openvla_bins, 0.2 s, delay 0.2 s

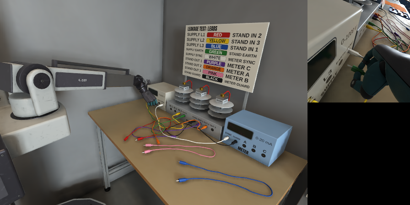R 2 23 1314, 22 76 61, 62 37 -69, 0, tips 19 36 104, 19 58 103, 7 32 69, -7 28 63, -17 31 56. Base. Camera 557, 1 -92 -38

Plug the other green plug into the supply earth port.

130 128 129 129 127 126 0 128 128 128 128 128 128 128 128 128 128 128 128 128 128 128 128 128 128
